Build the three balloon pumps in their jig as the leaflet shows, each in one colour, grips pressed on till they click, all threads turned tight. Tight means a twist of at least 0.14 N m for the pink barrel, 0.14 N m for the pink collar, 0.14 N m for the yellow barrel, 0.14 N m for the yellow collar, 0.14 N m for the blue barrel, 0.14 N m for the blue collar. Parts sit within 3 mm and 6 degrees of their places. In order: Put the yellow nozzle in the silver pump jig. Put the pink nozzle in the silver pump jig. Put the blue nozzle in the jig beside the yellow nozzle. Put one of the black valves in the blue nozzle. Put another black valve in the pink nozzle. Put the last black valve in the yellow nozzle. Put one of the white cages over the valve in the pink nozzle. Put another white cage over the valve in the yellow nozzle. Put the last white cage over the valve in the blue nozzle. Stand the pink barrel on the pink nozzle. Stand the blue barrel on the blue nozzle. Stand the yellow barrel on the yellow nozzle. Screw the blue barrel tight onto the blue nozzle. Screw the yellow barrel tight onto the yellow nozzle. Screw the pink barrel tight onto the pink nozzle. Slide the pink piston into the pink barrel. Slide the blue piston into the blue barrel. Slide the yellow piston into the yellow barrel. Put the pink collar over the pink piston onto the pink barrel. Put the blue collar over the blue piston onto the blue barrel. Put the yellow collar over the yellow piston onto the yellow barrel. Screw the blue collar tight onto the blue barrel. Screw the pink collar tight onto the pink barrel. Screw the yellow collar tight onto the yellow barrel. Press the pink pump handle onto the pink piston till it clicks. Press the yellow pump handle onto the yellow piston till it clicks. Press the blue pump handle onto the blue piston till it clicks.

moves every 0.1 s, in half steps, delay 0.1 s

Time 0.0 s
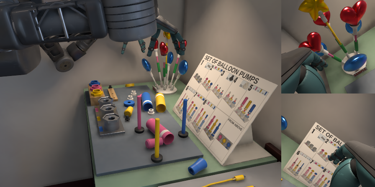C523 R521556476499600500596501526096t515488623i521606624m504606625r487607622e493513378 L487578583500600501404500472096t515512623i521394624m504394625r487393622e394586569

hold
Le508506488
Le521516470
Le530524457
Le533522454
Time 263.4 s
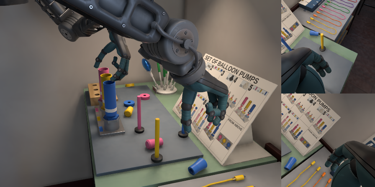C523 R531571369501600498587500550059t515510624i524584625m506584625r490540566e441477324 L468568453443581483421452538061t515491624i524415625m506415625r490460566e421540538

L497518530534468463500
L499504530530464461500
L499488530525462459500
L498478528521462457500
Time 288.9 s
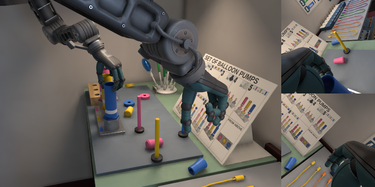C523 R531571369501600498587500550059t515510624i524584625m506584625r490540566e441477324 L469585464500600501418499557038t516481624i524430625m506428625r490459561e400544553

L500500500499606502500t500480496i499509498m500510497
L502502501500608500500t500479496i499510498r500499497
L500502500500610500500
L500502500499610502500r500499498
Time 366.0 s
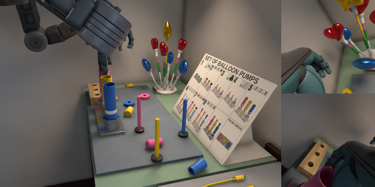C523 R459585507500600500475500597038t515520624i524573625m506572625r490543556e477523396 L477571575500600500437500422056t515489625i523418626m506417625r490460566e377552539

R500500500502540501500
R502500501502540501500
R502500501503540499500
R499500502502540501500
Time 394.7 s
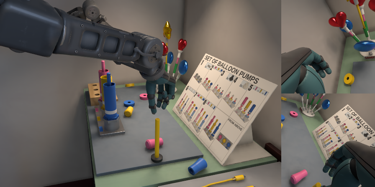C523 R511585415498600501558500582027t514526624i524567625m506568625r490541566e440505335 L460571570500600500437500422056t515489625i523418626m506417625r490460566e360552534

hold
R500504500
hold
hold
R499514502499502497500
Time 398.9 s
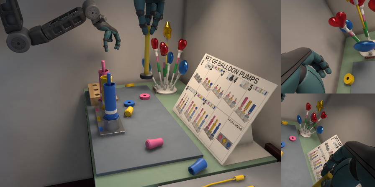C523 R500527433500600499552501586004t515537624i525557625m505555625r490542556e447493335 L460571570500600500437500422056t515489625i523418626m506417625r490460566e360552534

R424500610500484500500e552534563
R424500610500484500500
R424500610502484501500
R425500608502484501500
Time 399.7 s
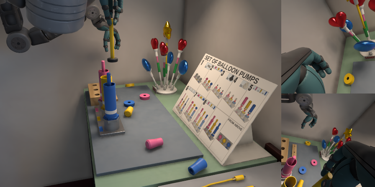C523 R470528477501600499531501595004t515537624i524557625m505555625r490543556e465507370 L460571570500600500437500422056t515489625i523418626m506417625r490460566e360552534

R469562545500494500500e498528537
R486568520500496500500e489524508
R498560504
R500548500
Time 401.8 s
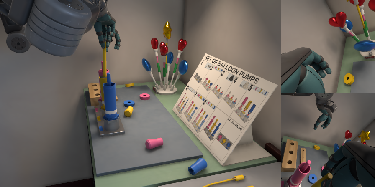C523 R464550485499600503527497596004t515537624i524557625m506556626r489543556e460516370 L460571570500600500437500422056t515489625i523418626m506417625r490460566e360552534

hold
R500520500
R500542500
R500558500502500501500
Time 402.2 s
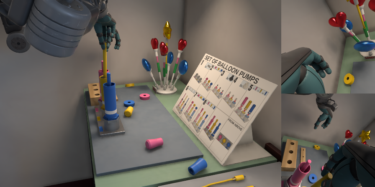C523 R465553485499600503527497596004t515537624i524557625m506556626r489543556e460517370 L460571570500600500437500422056t515489625i523418626m506417625r490460566e360552534

R500560500
R500556500
R497552501
R499546502
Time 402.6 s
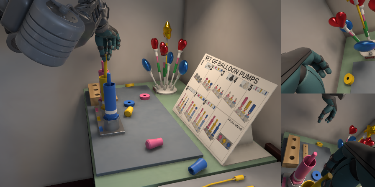C523 R464565485499600504527496596004t515537624i524557625m506556626r489543556e456521369 L460571570500600500437500422056t515489625i523418626m506417625r490460566e360552534

R500540500
R501534498
R500528500
R500522500
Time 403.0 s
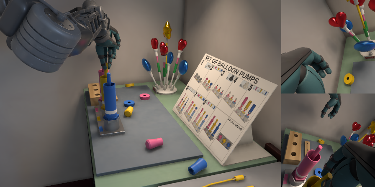C523 R464573484499600504527496596004t515537624i524557625m506556626r489543556e454524369 L460571570500600500437500422056t515489625i523418626m506417625r490460566e360552534

R500516500
hold
R500504500
hold
hold
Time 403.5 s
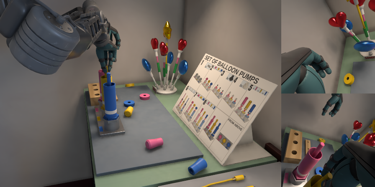C523 R464575485499600504527496596004t515537624i524557625m506556625r489543556e453525369 L460571570500600500437500422056t515489625i523418626m506417625r490460566e360552534

hold
Rt501506499i499495499m500497499 Lt500506500i500494500m500494501
Rt500501500i500499500m500499500
Rt500498500i500502500m500502500
Rt500496500i500504500m500505500
Rt500490500i500510500m500513500r500499502
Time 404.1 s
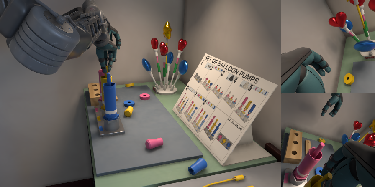C523 R464575485499600504527496596007t515535625i524558626m506556625r489543556e453525369 L460571570500600500437500422067t515494625i524412626m506412626r490460566e360552534

Rt500490500i499510500m500512500r501498506
Rt500495500i499506500m500507500r501497507
Ri500501500m500501500r500498506
Rr500499504
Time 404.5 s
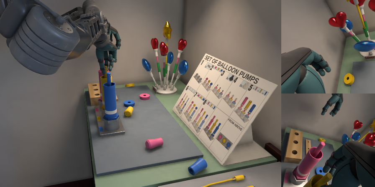C523 R464576485499600504527496596028t515526624i523568626m506569625r490541561e453525369 L460571570500600500437500422068t515495625i524412626m506412626r490460566e360552534

hold
R500486500 L507506490500504500500
R500460500r500500501e516482499 L520516472500512500500
R509436486498502499500 L537528447500522500500
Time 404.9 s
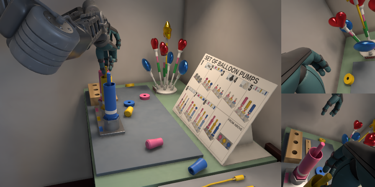C523 R464575485499600504527496596026t515526625i524567626m506568625r490540565e453525369 L460571570500600500437500423068t515495625i524412626m506412626r490460566e360552534

R522424464498506499500 L552538430500530500500
R538438432500512500500 L562546414500536500500
R552468403499518502500 L568552406501540498500
R563492384497522501500 L571554401499542497500e533498501
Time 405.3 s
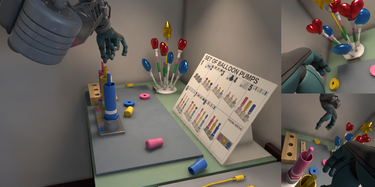C523 R470561475500600504533496594026t515526625i524567626m506568625r490540566e454516358 L472580554499600501421500439068t515495625i524412626m506412626r490460566e365553532

R565502380497522501500 L570554401498542499500e540492513
R567502381497522501500 L572558412500542500500e549488522
R569500382497522501500 L576568426501540498500e559488511
R567500381497522501500 L576576459501530498500e563490504
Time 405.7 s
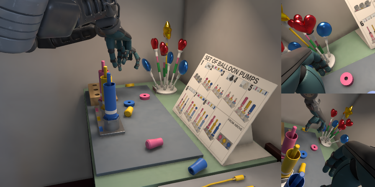C523 R481560454500600503546498589026t515526625i524567626m506568625r490540566e448507344 L484590537499600501408500461068t515495625i524412626m506412626r490460566e372552534

R567500381500522500500 L568580502498516499500e562486506
R567500381500522500500 L550576535e549482517
R569500382497524501500 L526570548e531484519
R567500381497522501500 L508560542
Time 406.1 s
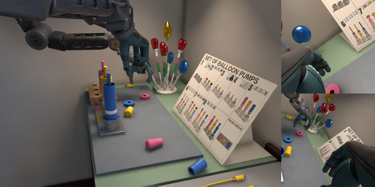C523 R495560429500600502559498581026t515526625i524567626m506568625r490540566e439496330 L497606535499600501403499475068t515495625i524412626m506412626r490460566e384549536

R565502380497522501500 L499548530
R565500380497522501500 L498530519
R567500381497522501500
R569500382498522499500 L498504504
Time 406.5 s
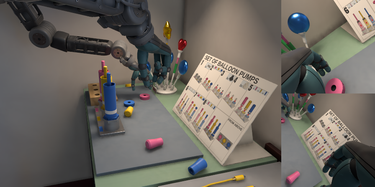C523 R510560402500600500572500569026t515526625i524567626m506568625r490540566e432485323 L498616542500600500403500474068t515495625i524412626m506412626r490460566e387547538

R567500381498524499500
R564502387497522501500
R561506394499520502500
R548522415499516502500
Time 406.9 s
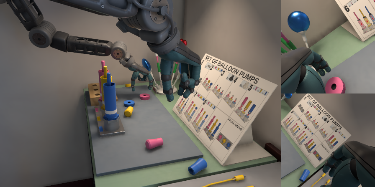C523 R521559381500600500581501558026t515526625i524567626m506568625r490540566e430483322 L498616542500600500403500474068t515495625i524412626m506412626r490460566e386547538

R530546443498512499500
R513560473
R504556491
R503538499500500500500
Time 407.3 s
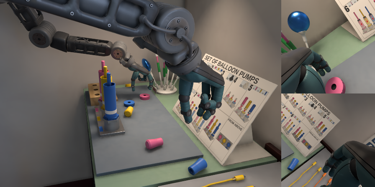C523 R528567368499600499586501551026t515526625i524567626m506568625r490540566e431486323 L498616542500600500403500474068t515495625i524412626m506412626r490460566e386547538

hold
R500504500
hold
hold
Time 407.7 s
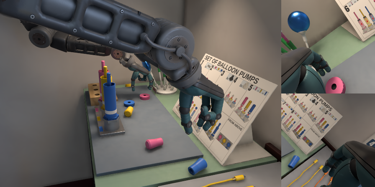C523 R528572368499600499586501551026t515526625i524567626m506568625r490540566e432488324 L498616542500600500403500474068t515495625i524412626m506412626r490460566e386547538

L512512497t500501500
L522526495t500496500i500502500m500503499e532490498
L526536497500502500500t500498500m500502500e539484506
L519538507t500495500i500503500m500503499r500500499e533484505
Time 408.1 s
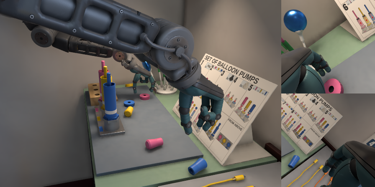C523 R528572368499600499586501551026t515526625i524567626m506568625r490540566e432488324 L501620541500600500403500474065t515493625i523413625m506413625r490460566e389547537

L508536515t500501500i501500500m501500500r500500501e522490500
L500530513t500494500i500503500m500503500r500500499e514494498
L498524513t500501500i500499500m500499500r500500501
L497518510
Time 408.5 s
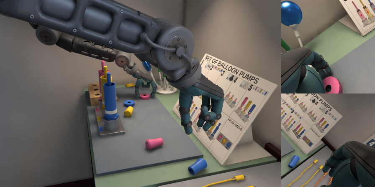C523 R528572368499600499586501551026t515526625i524567626m506568625r490540566e432489324 L502626544500600500403500475060t515490625i524415626m506415625r490460566e395544538

L499510506
hold
hold
hold
Lt500497500i500505500m500505500
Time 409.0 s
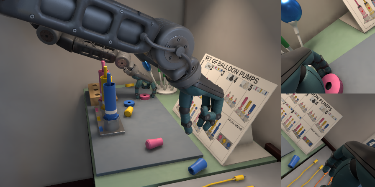C523 R528572368499600499586501551026t515526625i524567626m506568625r490540566e432488324 L502628545500600500403500475064t515492625i524414626m506414625r490460567e396544538

hold
Li500505500m500505500
Lt500497500i500505500m500505500
Lt500497500i500505500m500505500
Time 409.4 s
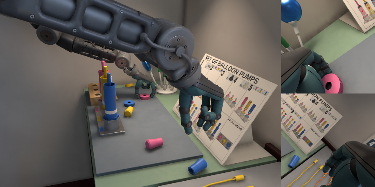C523 R528572368499600499586501551026t515526625i524567626m506568625r490540566e432488324 L502628545500600500403500475056t515490625i524419626m506419625r490460567e396544538

Lt500497500i500505500m500505500
Lt500496500i500505500m500505500
Lt500501500i500505500m500505500
Lt500496500i500502500m500501500r500500499
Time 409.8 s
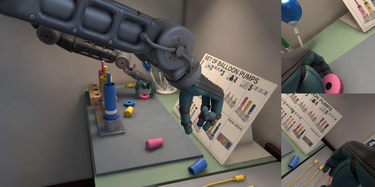C523 R528572368499600499586501551026t515526625i524567626m506568625r490540566e432488324 L502628545500600500403500475048t515488625i524425626m506425625r490460567e396544538

Lt501486498i499505499m500504499r500500497
Lt501476496i499508498m500507498
Lt502476495i499510498m500510497r500500497
L501492494t502475495i499514497m500513496r500500497
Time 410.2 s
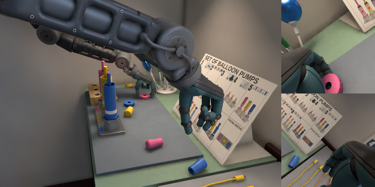C523 R528572368499600499586501551026t515526625i524567626m506568625r490540566e432488324 L502628545500600500403500475045t515485624i524425625m506425625r490460564e396544538

L503476486t502476495r500500497
L506456474r500500497
L510436465r500500497
L512418452
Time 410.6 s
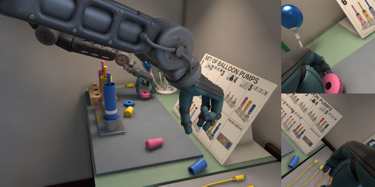C523 R528572368499600499586501551026t515526625i524567626m506568625r490540566e432488324 L503622542500600500403500475045t515485624i524426625m506425625r490460560e394545537

L508406442r500499497
L489410430e479508503
L458426422500500500500e459516502
L433434432500508500500r500499499e441516511
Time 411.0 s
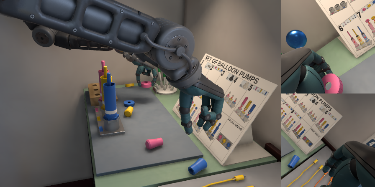C523 R529572368499600499586501551026t515526625i524567626m506568625r490540566e432489324 L501603527500600501403501475044t515485624i524426625m506425625r490459557e388547537

L427422449500524500500e440508533
L426412469500542500500
L419412474500554500500
L417428473499554502500
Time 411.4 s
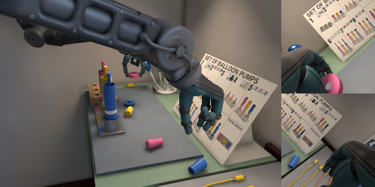C523 R528572368499600499586501551026t515526625i524567626m506568625r490540566e432489324 L488588519501600501400501494044t515485624i524426625m506425625r490458556e379548543

L432444476499544502500
L458466486499528502500
L483484494
L496498500499504502500
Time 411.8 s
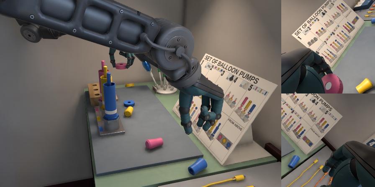C523 R528572368499600499586501551026t515526625i524567626m506568625r490540566e432489324 L476578515501600501402501520044t515485624i524426625m506425625r490458556e371544554

L500500500
hold
hold
hold
Le497506488
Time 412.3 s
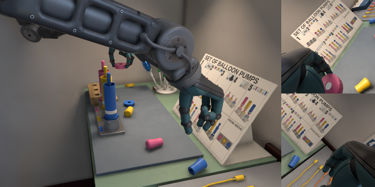C523 R528572368499600499586501551026t515526625i524567626m506568625r490540566e432489324 L476578514500600500402500521044t515485624i524426625m506425625r490458556e370544555

Le491520464
R500500500 Le486530442
Le486532433
Le488528429
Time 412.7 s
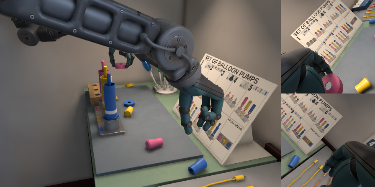C523 R528572368499600499586501551026t515526625i524567626m506568625r490540566e432489324 L476578514500600500402500521044t515485624i524426625m506425625r490458556e369547549

Le490522433
hold
hold
hold
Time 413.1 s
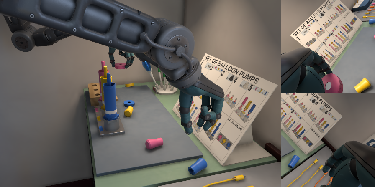C523 R528572368499600499586501551026t515526625i524567626m506568625r490540566e432488324 L476578514500600500402500521044t515485624i524426625m506425625r490458556e367551537

hold
hold
hold
L482484496500512500500
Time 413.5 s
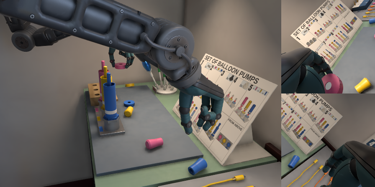C523 R528572368499600499586501551026t515526625i524567626m506568625r490540566e432488324 L476578514500600500402500521044t515485624i524426625m506425625r490458556e367551537

L463466489500524500500
L442450483500536500500
L431444477500542500500e470488539
L431446477500542500500e474488536
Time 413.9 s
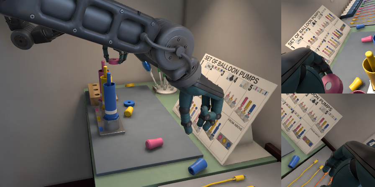C523 R528572368499600499586501551026t515526625i524567626m506568625r490540566e432488324 L467571512501600501408500538044t515485624i524426625m506425625r490458556e364550542

L443460481500536500500
L466492488499524502500
L485518495
L495522497
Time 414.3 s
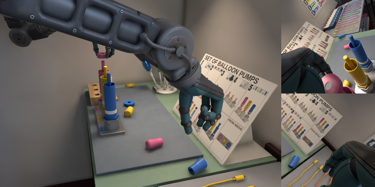C523 R528572368499600499586501551026t515526625i524567626m506568625r490540566e432489324 L458566508501600500418500557044t515485624i524426625m506425625r490458556e359548548

L498510499
L500502500500500500500
Lt503476495r500499500
hold
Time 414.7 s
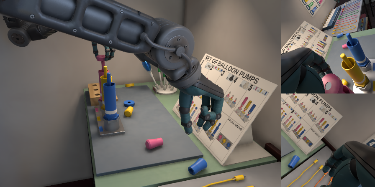C523 R528572368499600499586501551026t515526625i524567626m506568625r490540566e432489324 L457567508500600500418500558044t515485624i524426625m506425625r490458556e358548548

L500502500
L500506500
L501510498
L499512497501502498500
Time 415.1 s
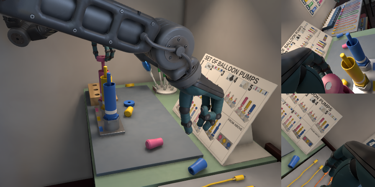C523 R528572368499600499586501551026t515526625i524567626m506568625r490540566e432489324 L457569508500600500418500557044t516485624i524426625m506425625r490457556e358548547

L499512497
L498512499501500498500
L500512500
L500512500
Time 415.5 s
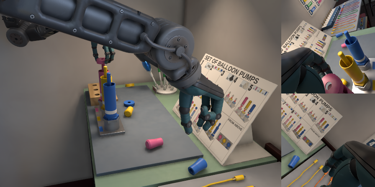C523 R528572368499600499586501551026t515526625i524567626m506568625r490540566e432489324 L457571508501600501418501558044t516485624i524426625m506425625r490457556e357548547

L498512499501500498500
L498514499
L498514499
L502512501
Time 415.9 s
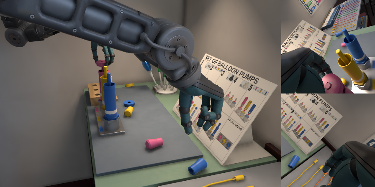C523 R528572368499600499586501551026t515526625i524567626m506568625r490540566e432489324 L457573508502600501418501558044t516485624i524426625m506425625r490457556e355548547

L502510501
L500512500
L498512499
L500512500t501476495
